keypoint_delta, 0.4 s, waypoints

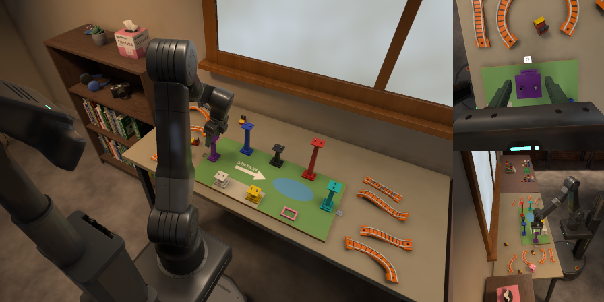R -78 781 881, -22 97 14, 52 0 85, 62. Base. Camera 1706, -2 70 72, 100 2 0

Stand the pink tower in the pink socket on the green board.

R503487499 B500500500
